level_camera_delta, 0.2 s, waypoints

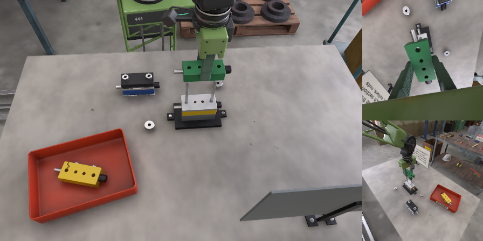R 65 441 417, 0 100 -1, -9 1 100, 44. Base. Camera 638, 3 85 53, 100 -3 0

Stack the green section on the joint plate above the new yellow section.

R500502501500500500490 B500500500
